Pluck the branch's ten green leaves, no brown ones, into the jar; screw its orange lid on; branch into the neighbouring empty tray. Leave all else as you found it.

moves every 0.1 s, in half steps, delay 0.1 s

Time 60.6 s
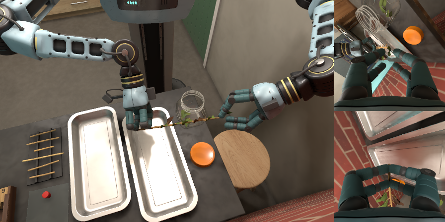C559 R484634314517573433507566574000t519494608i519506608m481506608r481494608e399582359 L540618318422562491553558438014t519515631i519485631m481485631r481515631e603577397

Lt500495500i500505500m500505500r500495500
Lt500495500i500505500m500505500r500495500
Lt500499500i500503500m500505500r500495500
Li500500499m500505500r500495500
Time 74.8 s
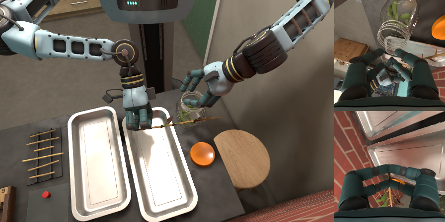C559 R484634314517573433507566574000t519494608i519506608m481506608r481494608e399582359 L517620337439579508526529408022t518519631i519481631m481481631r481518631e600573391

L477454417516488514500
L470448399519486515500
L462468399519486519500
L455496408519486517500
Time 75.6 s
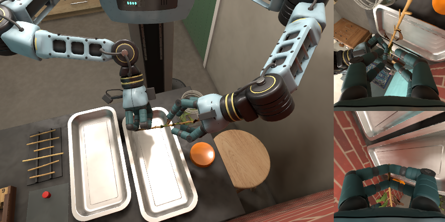C559 R484634314517573433507566574000t519494608i519506608m481506608r481494608e399582359 L507617313427567513529548417022t518519631i519481631m481481631r481519631e584575374

L479518505
hold
hold
Lt500495500i500506500m500505500r500494500
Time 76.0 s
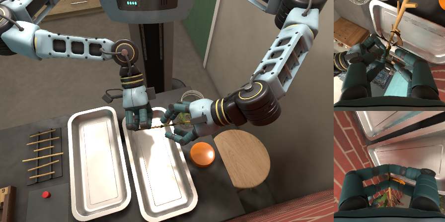C559 R484634314517573433507567574000t519494608i519506608m481506608r481494608e399582359 L503620313427567513529548417022t518519631i519481631m481481631r481519631e582577372

hold
Lt500495500i500506500m500505500
Lt500495500i500506500m500505500r500494500
L498498502t500495500i500506500m500505500r500494500
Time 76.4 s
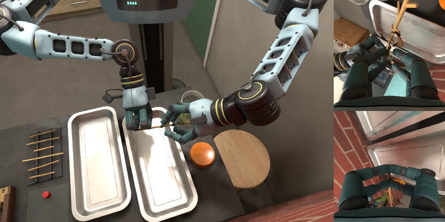C559 R484634314517573433507566574000t519494608i519506608m481506608r481494608e399582359 L503621313427567513530548417011t518514631i519486631m481486631r481513631e582577372

Lt500495500i500506500m500505500r500494500
Lt500495500i500501500m500505500r500494500
Lt500500499m500505500r500495500
Lt500500499m500505500
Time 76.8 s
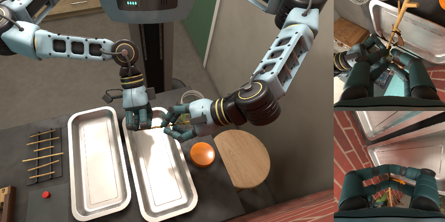C559 R484634314517573433507566574000t519494608i519506608m481506608r481494608e399582359 L503620313427567512530548417005t518510632i519489632m481491631r481507631e582577372

Lt500496498i500509497m500504498r500495498
Lt500495499r500495497
Lm500504497
hold
Lt500495498
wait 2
L499496504
L497492509
L498490510
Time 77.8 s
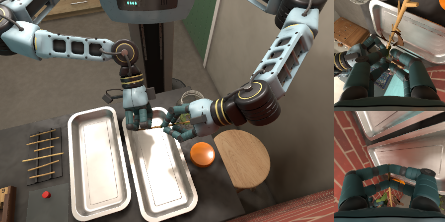C559 R484634314517573433507566574000t519494608i519506608m481506608r481494608e399582359 L503620313427567513530548417004t518510631i519490632m481492631r481505631e582577372

L496486515
L498480529
L503472544
L519474568
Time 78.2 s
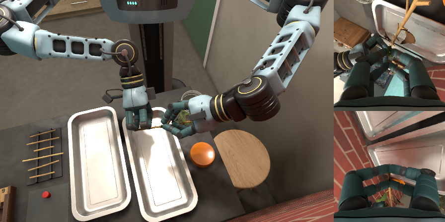C559 R484634314517573433507566574000t519494608i519506608m481506608r481494608e399582359 L503618315427567512530547417004t518510631i519490632m481492631r481505631e583576373

L536480587
L560500596502500500500
L573520592
L566526571
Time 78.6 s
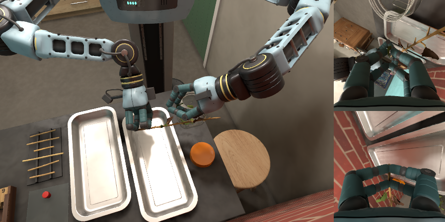C559 R484634314517573433507566574000t519494608i519506608m481506608r481494608e399582359 L509616329427567512530547417004t518510631i519490632m481492631r481505631e596575386

L548522549t500497499i500506498m500503499r500497499
L527516528t500499500i500502500m500501500r500499500
L512512514t500501500i500499500m500499500r500501500
Lt500503500i500497500m500497500r500503500
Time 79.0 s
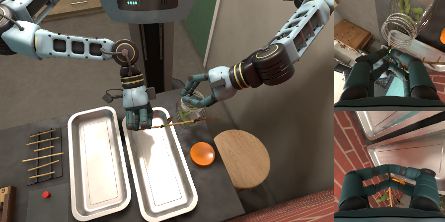C559 R484634314517573433507566574000t519494608i519506608m481506608r481494608e399582359 L517619336427567512530548417004t518510632i519489632m481492631r481506631e601576392

Lt500505500i500495500m500495500r500505500
Lt500509500i500491499m500491500r500511500
Lt500506500i500494499
Li500497499
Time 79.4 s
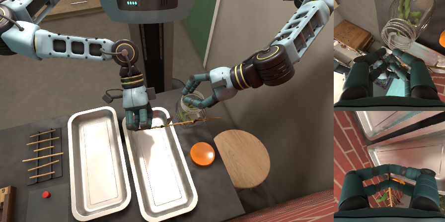C559 R484634314517573433507566574000t519494608i519506608m481506608r481494608e399582359 L517620337427567513530548418014t518515632i519485632m481488631r481510631e601576393

Lr500504500
hold
hold
hold
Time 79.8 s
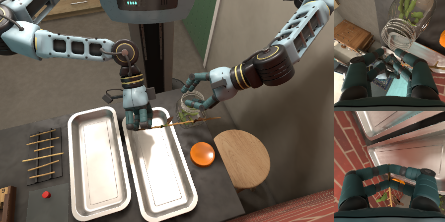C559 R484634314517573433507566574000t519494608i519506608m481506608r481494608e399582359 L517620337427567513530548418021t518518632i519482631m481482631r481518631e601576393

L482484476494504503500e482488475
L466468451491510507500e464490449
L449450419487516510500e440486424
L438446404486518512500
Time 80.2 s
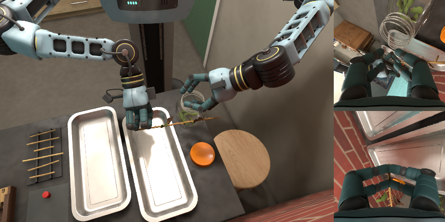C559 R484634314517573433507567574000t519494608i519506608m481506608r481494608e399582359 L515617332426566513526546415021t518518632i519482631m481482631r481518631e597575386

L428464400484520515500
L421492407484518515500
L428526428488512512500
L440548453491506507500
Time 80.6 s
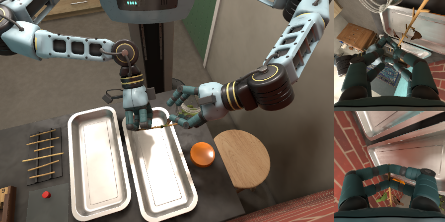C559 R484634314517573433507566574000t519494608i519506608m481506608r481494608e399582359 L505612318423562517514542410021t518518632i519482631m481482631r481518631e586575375

L456548480
L470538501
L481522509
hold
